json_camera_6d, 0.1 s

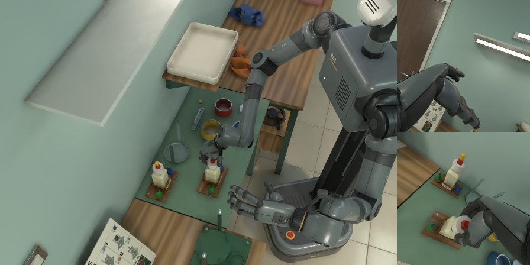R 60 128 1635, 22 66 72, -86 -22 47, 40, tips 17 19 123, 26 76 125, 6 76 124, -13 42 56. L 146 156 1060, -47 -47 74, 87 -11 48, 96, tips 17 13 122, 29 -106 124, 6 -107 125, -18 -107 121. Base. Camera 1564, -3 -58 -81
{"right": {"position": [0.060, 0.128, 1.635], "rotation": [-0.466, 0.716, -0.519, -0.857, -0.218, 0.468], "gripper": 0.040, "thumb": [0.017, 0.019, 0.123], "index": [0.026, 0.076, 0.125], "middle": [0.006, 0.076, 0.124], "ring": [-0.013, 0.042, 0.056]}, "left": {"position": [0.146, 0.156, 1.060], "rotation": [0.151, -0.874, -0.462, 0.868, -0.106, 0.485], "gripper": 0.096, "thumb": [0.017, 0.013, 0.122], "index": [0.029, -0.106, 0.124], "middle": [0.006, -0.107, 0.125], "ring": [-0.018, -0.107, 0.121]}, "base": [0.000, 0.000, 0.000]}

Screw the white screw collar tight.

{"right": {"position": [0.061, 0.128, 1.634], "rotation": [-0.806, 0.491, -0.330, -0.570, -0.495, 0.656], "gripper": 0.025, "thumb": [0.019, 0.038, 0.119], "index": [0.025, 0.064, 0.123], "middle": [0.006, 0.066, 0.121], "ring": [-0.013, 0.042, 0.056]}, "left": {"position": [0.147, 0.156, 1.060], "rotation": [0.152, -0.874, -0.461, 0.868, -0.105, 0.485], "gripper": 0.096, "thumb": [0.017, 0.013, 0.122], "index": [0.029, -0.106, 0.124], "middle": [0.006, -0.107, 0.125], "ring": [-0.018, -0.107, 0.121]}, "base": [0.000, 0.000, 0.000]}
